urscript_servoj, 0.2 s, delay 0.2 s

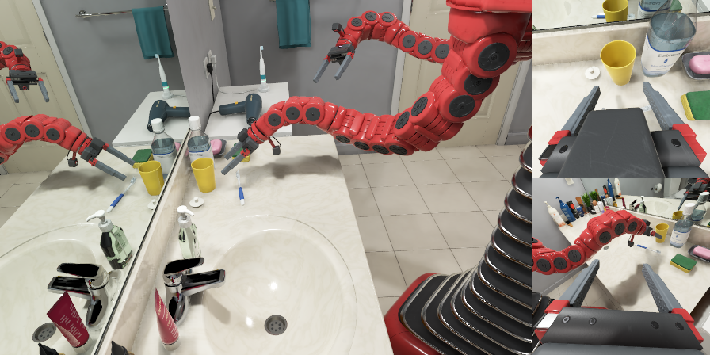R joints 49 22 -33 9 46 -35 128, 590 88 1112, -17 89 -43, 95 5 -29, 80. L joints 41 11 -23 20 -51 -23 13, 703 464 914, 53 53 -67, 71 -71 1, 80. Torso joints 697. Camera -167 1050 1543, 63 -54 -56, -69 -72 -8
servoj([0.8592, 0.3919, -0.5749, 0.1529, 0.8002, -0.6084, 2.2407]) # right
rq_move(0) # right
servoj([0.7129, 0.1939, -0.3960, 0.3444, -0.8938, -0.3957, 0.2250]) # left
rq_move(0) # left
set_torso([0.697])

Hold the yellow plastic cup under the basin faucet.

servoj([0.8576, 0.3976, -0.5747, 0.1544, 0.8167, -0.6091, 2.2567]) # right
servoj([0.7118, 0.1959, -0.4007, 0.3484, -0.8993, -0.4015, 0.2136]) # left
set_torso([0.666])
